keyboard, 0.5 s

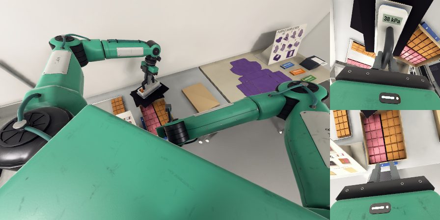R 1 537 223, -18 88 44, 93 0 38, 26. L -122 537 554, -26 93 -28, 73 0 -69, 18. Base. Camera 745, 0 85 52, 100 0 0

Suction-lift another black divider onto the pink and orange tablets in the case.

L> d39 r1 s99 q36 x18
